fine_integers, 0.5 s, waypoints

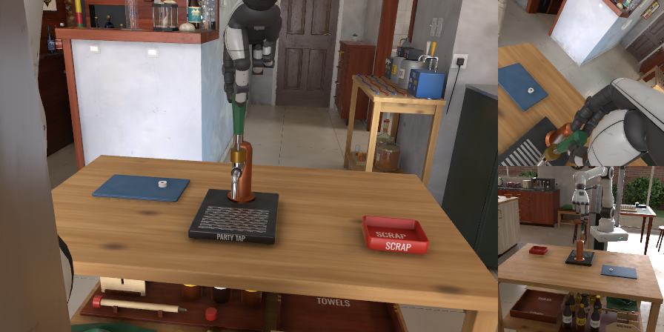R 537 -359 290, -1 -1 -100, 99 -15 -1, 20, tips 22 47 175, 34 87 177, 9 89 176, -14 61 79, -31 59 72. Camera -264 -118 443, 89 -30 -34, -31 -95 3
53671,-35910,29003,-23825,-20472,182,1973,2196,4684,17495,3398,8709,17723,859,8866,17633,-1416,6085,7918,-3121,5930,7195

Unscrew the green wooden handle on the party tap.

53682,-36190,28987,-14699,-27715,30,452,2424,7035,16694,3167,7302,17251,846,7872,17244,-1433,6093,7913,-3046,5892,7238
